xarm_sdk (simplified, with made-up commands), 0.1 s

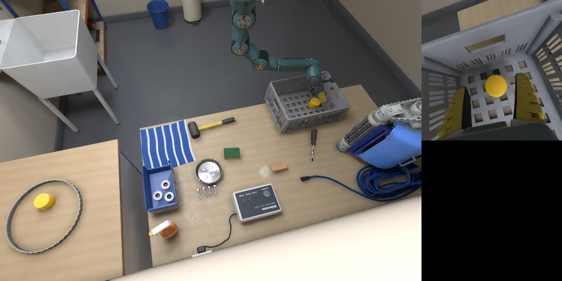R 198 507 122, 2 55 -84, 100 -3 0, 84. Base. Camera 890 -365 1169, -45 10 -89, 23 97 0
arm.set_servo_cartesian([198.4, 506.7, 122.1, 179.8, -33.3, 88.3])
arm.set_gripper_position(779)
base.move(0.0, 0.0, 0.0)

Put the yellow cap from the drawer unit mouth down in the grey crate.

arm.set_servo_cartesian([196.5, 500.7, 177.0, 179.9, -33.7, 88.7])
arm.set_gripper_position(777)
